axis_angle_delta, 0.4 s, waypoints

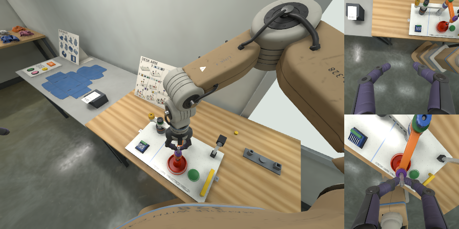R 319 -94 1017, 0 -2 -100, -17 -99 2, 5, tips 0 -11 145, 0 11 146. L 357 358 1258, 23 -19 -95, -64 -77 0, 50, tips 0 34 146, 0 -33 147. Base. Head -13 49. Camera 92 -15 1499, 64 -15 -75, -22 -98 0

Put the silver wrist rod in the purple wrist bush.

right position: 0.0 0.0 -1.4; rotation: 0.69 -0.67 -0.26 0.1; gripper: 0.0; thumb: 0.0 2.8 -1.6; index: 0.0 -4.0 -2.7
left position: 0.0 0.0 0.0; gripper: 5.0; thumb: 0.0 0.1 0.0; index: 0.0 0.0 0.0
base: 0.0 0.0 0.0
